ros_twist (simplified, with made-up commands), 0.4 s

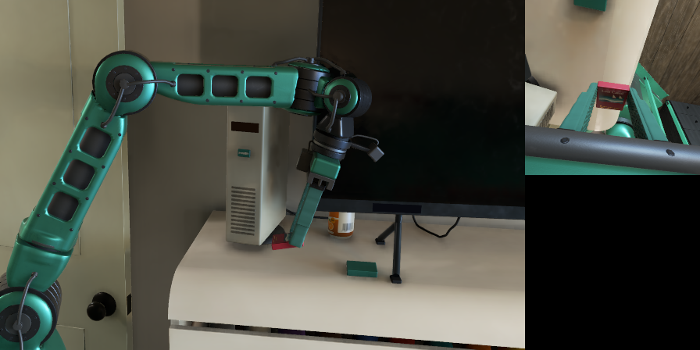R 639 -392 93, -17 23 -96, -79 -61 -1, 49. Camera -205 -1046 478, 73 64 -25, 67 -74 3

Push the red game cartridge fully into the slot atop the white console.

twist: {linear: {x: -0.032, y: 0.055, z: 0.114}, angular: {x: -0.36, y: -0.26, z: 0.58}}
gripper: {position: 0.039}
